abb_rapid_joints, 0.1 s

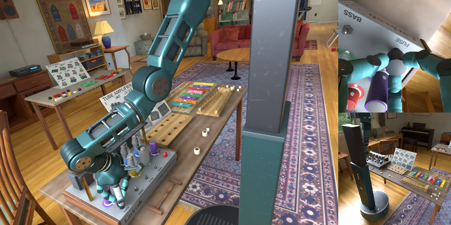R joints -66 32 40 -15 -109 -23, 261 343 104, 0 0 -100, 2 100 0, 21, tips 0 -17 152, 17 10 152, -17 10 152. Torso joints 842. Base. Camera -170 627 627, 50 -74 -45, -86 -50 -12
MoveAbsJ [-66.3,32.4,40.0,-15.3,-109.4,-22.7], vmax, fine, tool0;
g_MoveTo 21.3;
Set_thumb [0.0,-17.3,151.9];
Set_index [17.5,10.1,151.7];
Set_middle [-16.8,9.7,152.0];
Set_torso [842.3];
Set_base [0.0,0.0,0.0];

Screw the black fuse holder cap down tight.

MoveAbsJ [-66.3,32.2,40.8,-15.0,-110.2,-22.5], vmax, fine, tool0;
g_MoveTo 7.8;
Set_thumb [0.0,-14.9,150.9];
Set_index [14.0,8.1,150.3];
Set_middle [-13.3,7.7,150.5];
Set_base [-0.1,0.0,0.0];
